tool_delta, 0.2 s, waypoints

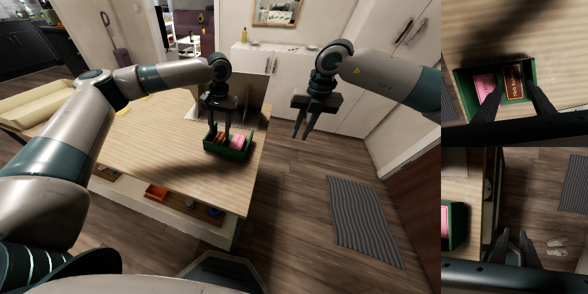R 296 370 415, 4 100 -2, 93 -4 -37, 24. L -5 415 489, 0 100 1, -93 0 37, 59. Base. Camera 495, 0 72 69, 100 0 0

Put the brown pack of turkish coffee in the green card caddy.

R500500500 L505530447500500500500 B500500500
